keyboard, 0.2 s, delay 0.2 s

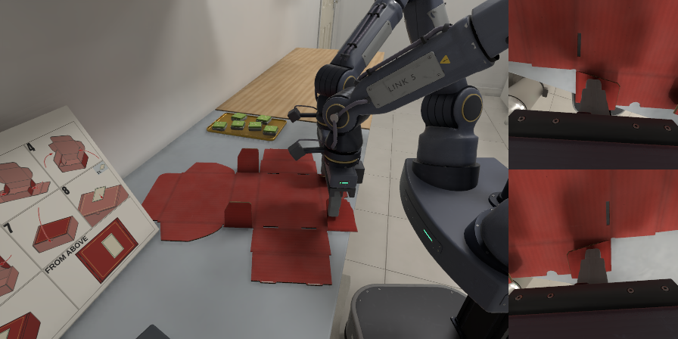R 173 432 696, 0 100 0, 7 0 100, 0. L 159 432 532, 0 100 0, 8 0 100, 0. Base. Camera 468, -1 53 85, 100 2 0

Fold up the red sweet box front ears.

R> a25 r4 w25 k1 z40 L> a29 r4 s20 i1 z40
